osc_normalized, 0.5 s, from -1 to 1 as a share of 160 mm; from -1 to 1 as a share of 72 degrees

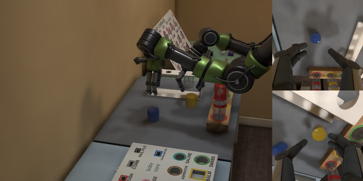R 523 -74 92, 1 2 -100, -86 -50 -2, 56, tips 0 -37 145, 12 36 146, -12 36 147. L 644 68 149, 2 -2 -100, -3 -100 2, 56, tips 0 37 146, 12 -36 146, -12 -36 146. Base. Camera 285 1402 831, 28 -85 -45, -96 -29 -5

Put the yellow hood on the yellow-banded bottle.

[0.000, 0.001, -0.007, 0.000, 0.000, 0.000, 0.11, 0.000, 0.000, 0.000, 0.000, 0.000, 0.000, 0.000, 0.000, 0.000, 0.037, 0.019, -0.266, 0.001, 0.003, 0.008, 0.12, 0.000, 0.000, 0.000, 0.000, 0.000, 0.000, 0.000, 0.000, 0.000, 0.000, 0.000, 0.000]
